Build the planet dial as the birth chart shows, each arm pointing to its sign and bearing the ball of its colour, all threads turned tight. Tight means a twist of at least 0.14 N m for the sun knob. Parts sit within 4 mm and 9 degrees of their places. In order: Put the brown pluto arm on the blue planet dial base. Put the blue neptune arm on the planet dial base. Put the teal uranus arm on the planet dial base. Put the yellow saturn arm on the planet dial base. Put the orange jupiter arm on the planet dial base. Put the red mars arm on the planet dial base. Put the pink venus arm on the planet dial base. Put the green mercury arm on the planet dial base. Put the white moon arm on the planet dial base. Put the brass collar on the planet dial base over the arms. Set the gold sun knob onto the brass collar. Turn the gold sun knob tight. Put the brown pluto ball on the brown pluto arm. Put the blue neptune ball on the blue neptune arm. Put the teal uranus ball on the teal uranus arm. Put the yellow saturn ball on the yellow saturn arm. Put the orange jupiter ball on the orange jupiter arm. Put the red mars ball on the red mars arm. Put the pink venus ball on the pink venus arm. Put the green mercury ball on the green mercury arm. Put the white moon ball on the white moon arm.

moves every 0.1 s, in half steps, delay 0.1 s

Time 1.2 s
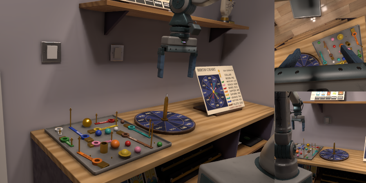C513 R535531443500600500410500457110e606447397

hold
B503500505
B509500517
B518501534
B527501551
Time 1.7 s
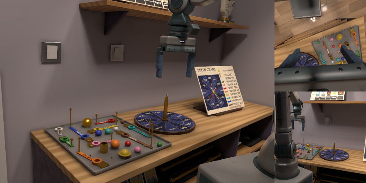C513 R531531443500600500412500453110e604447400

R498500499 B534502563
B538502570
R498500499 B540503574
B539503572
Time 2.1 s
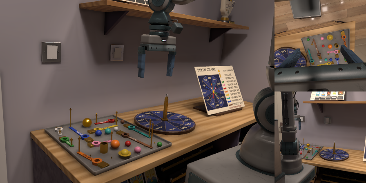C513 R513531438500600500422500437110e593447410

B536502566
B530502554
B522501540
B513501524
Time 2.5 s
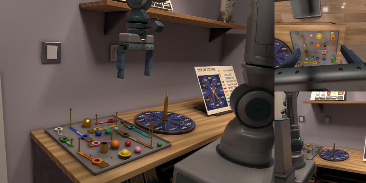C513 R498531431500600500434500425110e582447417

R503500500
hold
hold
hold
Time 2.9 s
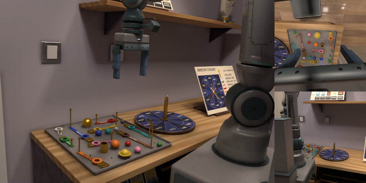C513 R497531430500600500435500424110e581447417

R498500501
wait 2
E499500
E486500
E460501
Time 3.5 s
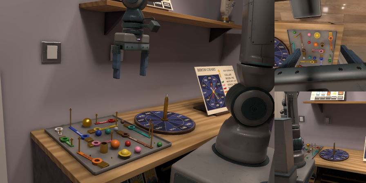C513 R497531431500600500435500424110e581447417

E433502
E418502
E426502
E451501
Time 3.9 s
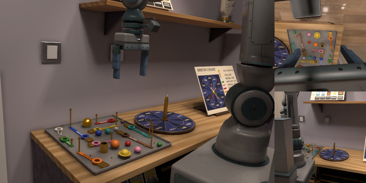C513 R497531431500600500435500424110e581447417

hold
hold
hold
hold
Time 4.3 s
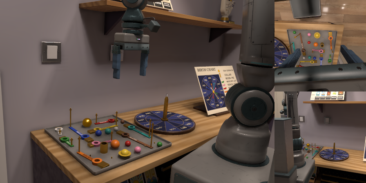C513 R497531431500600500435500424110e581447417

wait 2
R496514523500500500460
R492530548500500500460
R486548575500502500460
R483562589500502500471
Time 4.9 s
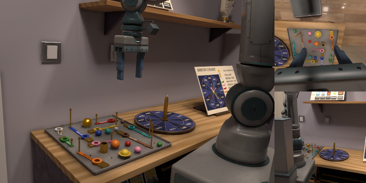C513 R496535437500600500435500424056e576447419

R480570599
R479574600
R480576599
R481578597500502500500
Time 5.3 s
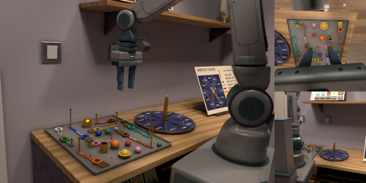C513 R492550457500600500434500425041e561450426

R483582593
R482586591
R483590584502502501500
R482594577
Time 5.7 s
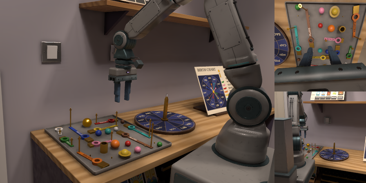C513 R488567476501600500433500425041e545458437

R486602567
R490602556
R491588536
R497566519
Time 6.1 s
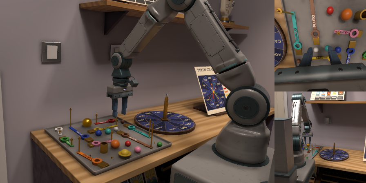C513 R485588489501600500433500426041e533469449

R499534506
R500512500
hold
hold
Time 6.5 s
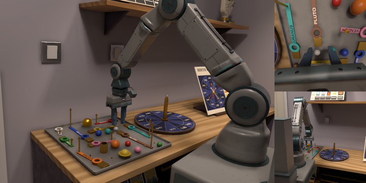C513 R485594490500600500433500426041e531472451

R506522506
R511544509
R510556508
R505546503
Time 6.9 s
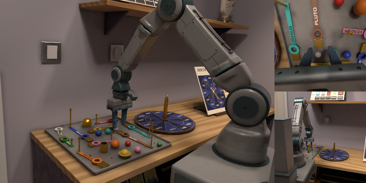C513 R486600492500600500433500426041e529475454

R502528501
hold
hold
hold
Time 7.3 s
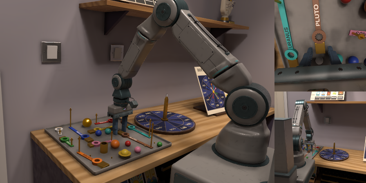C513 R487605492500600500433500426041e528477455

hold
R500500500499502502460
hold
R500500500500500500500
hold
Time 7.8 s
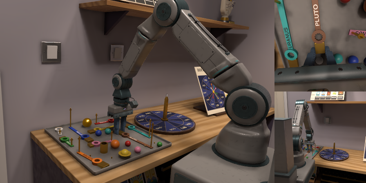C513 R487605492500600500432499426025e528477455

hold
hold
R500472500
R504442502500504500500
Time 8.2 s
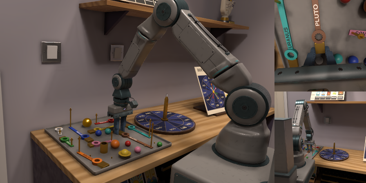C513 R487605492500600500433500426025e529476455

R516410513500514500500
R529396525500526500500
R547394544500540500500
R560404556498548499500
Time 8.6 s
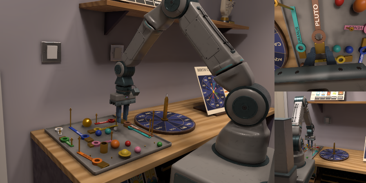C513 R490587495500600500424500435025e538466449

R571420569498550499500
R577434575500550500500
R584446579500550500500
R587456582500552500500
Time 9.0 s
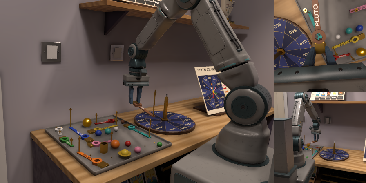C513 R503572508500600500407500462025e546462449

R588466585500552500500
R590472586498550499500
R590478586498550499500
R589486588500548500500
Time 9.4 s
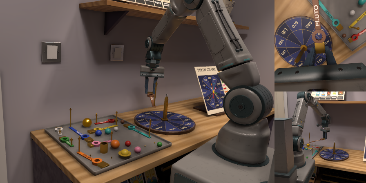C513 R523564528500600500400500503025e552463457

R589494588501540498500
R586500584501530498500
R570508568500518500500
R550512546
